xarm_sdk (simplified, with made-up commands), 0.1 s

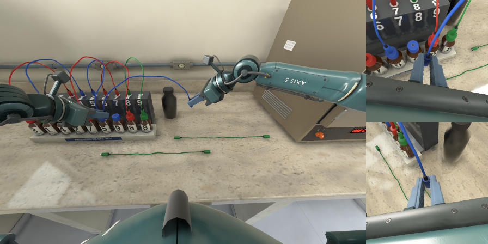R 522 -52 207, 34 64 -69, 90 -42 5, 12. L 471 274 192, 69 -29 -66, -47 -87 -11, 12. Base. Camera 113 -3 460, 75 -2 -66, -3 -100 0
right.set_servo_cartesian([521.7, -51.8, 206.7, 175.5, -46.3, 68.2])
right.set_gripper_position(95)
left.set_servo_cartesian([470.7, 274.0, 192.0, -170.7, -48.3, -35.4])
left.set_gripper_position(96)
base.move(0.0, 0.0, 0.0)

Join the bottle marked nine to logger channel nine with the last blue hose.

right.set_servo_cartesian([546.7, -1.3, 216.5, 177.3, -54.5, 64.6])
right.set_gripper_position(3)
left.set_servo_cartesian([486.1, 299.4, 197.5, -176.5, -56.1, -26.2])
left.set_gripper_position(3)
base.move(0.0, 0.1, 0.0)
